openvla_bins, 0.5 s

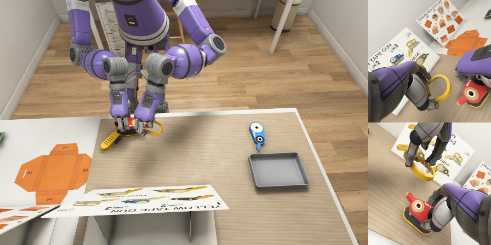R -230 -4 888, 1 60 80, 1 80 -60, 45, tips 16 17 124, 22 76 125, 5 78 125, -10 41 58. L -133 8 791, 0 59 81, 42 -73 53, 52, tips 14 -11 124, 24 -79 125, 6 -77 125, -11 -43 56. Base. Camera 1591, 0 -59 -81

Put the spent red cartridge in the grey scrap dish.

128 127 127 128 128 128 80 128 128 128 128 128 128 128 128 128 128 129 127 128 128 128 128 128 128 100 129 128 128 127 128 127 128 128 128 128 128 128 128 128 128
